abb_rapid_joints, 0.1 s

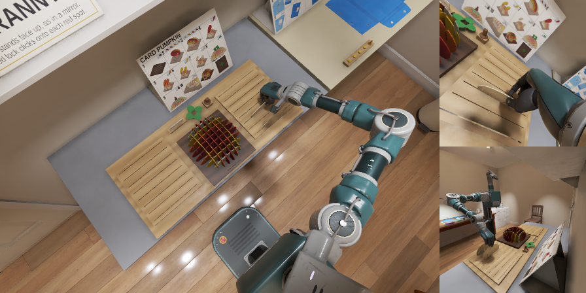R joints 81 82 -108 91 76 -27 18, 513 -460 104, 0 0 -100, 100 1 0, 0, tips 15 36 124, 16 57 126, 7 44 74, -10 41 66, -21 39 60. Torso joints 764. Base. Camera 274 37 1082, 20 -19 -96, -65 -76 1
MoveAbsJ [81.0,82.2,-108.4,91.1,76.0,-26.6,17.9], vmax, fine, tool0;
g_MoveTo 0.0;
Set_thumb [15.4,35.8,124.2];
Set_index [16.4,56.7,125.8];
Set_middle [6.6,43.5,74.2];
Set_ring [-10.2,40.5,66.2];
Set_little [-21.1,39.2,59.6];
Set_torso [764.2];
Set_base [0.0,0.0,0.0];

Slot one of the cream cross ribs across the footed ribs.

MoveAbsJ [79.9,81.6,-108.7,90.7,73.7,-25.2,19.9], vmax, fine, tool0;
Set_thumb [14.4,39.7,124.2];
Set_index [16.4,50.9,125.3];
Set_middle [6.5,43.5,74.4];
Set_ring [-10.2,40.6,66.2];
Set_little [-21.6,39.0,59.6];
Set_base [0.0,-0.1,0.0];
